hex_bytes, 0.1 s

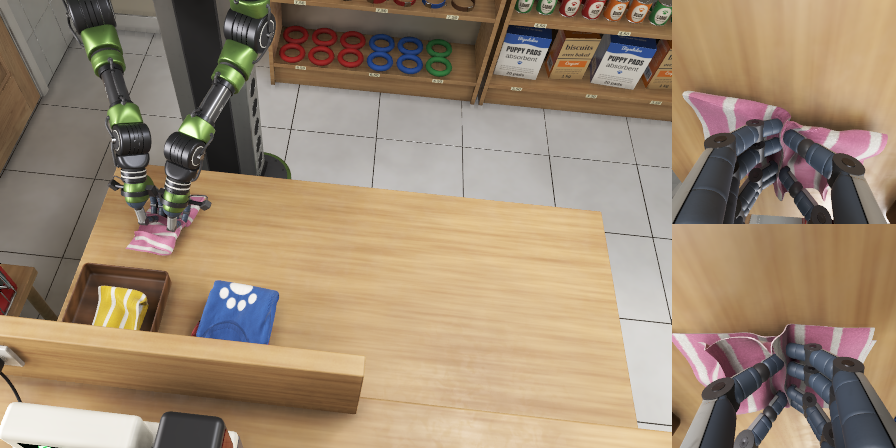R -425 1339 913, 17 99 1, 22 -5 97, 1, tips 0 -8 142, 12 10 144, -12 9 144. L -363 1339 897, -14 99 9, -23 5 -97, 0, tips 0 8 142, 12 -10 144, -12 -8 145. Base. Camera 1356, 3 83 56, 100 -4 0

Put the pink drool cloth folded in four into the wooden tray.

7FF8027F2800800800FFF8008008008008008008008008007FD8007F3800800800FFF800800800800800800800800800800800800
